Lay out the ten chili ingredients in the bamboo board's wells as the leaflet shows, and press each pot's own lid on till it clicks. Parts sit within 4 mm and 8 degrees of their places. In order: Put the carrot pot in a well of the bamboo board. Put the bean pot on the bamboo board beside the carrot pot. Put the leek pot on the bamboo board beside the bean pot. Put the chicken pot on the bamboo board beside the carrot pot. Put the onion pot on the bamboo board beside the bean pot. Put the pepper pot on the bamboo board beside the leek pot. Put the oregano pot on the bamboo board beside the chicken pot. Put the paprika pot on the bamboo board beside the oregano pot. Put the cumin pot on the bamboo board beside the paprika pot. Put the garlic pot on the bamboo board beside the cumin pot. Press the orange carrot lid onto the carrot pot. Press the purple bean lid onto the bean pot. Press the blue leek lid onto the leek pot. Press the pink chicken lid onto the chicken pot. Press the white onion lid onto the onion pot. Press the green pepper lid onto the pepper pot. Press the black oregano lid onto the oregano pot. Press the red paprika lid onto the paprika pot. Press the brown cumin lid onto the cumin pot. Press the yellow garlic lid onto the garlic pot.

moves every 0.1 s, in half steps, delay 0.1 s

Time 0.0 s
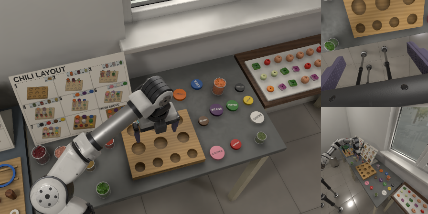C557 R503724368500600500594500534110e439695310

hold
B501498500
B503493500
B506487500
B509480500
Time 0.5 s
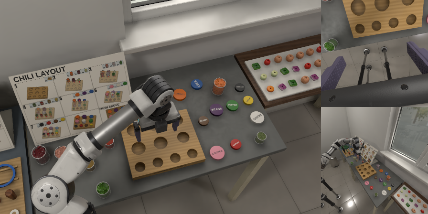C557 R504723369500600500594499534110e440695311

B513473500
B515468500
B517464500
B518460500
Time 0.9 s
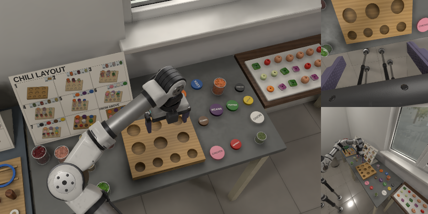C557 R513724378500600500594499534110e448695319

B520458500
B520457500
B520457500
B519458500
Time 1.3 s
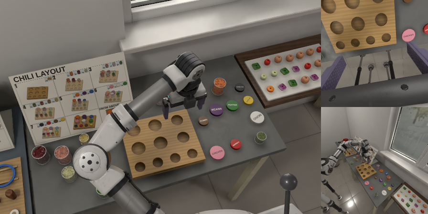C557 R526724391500600500594500534110e461695332

B518461500
B517465500
B515469500
B512474500
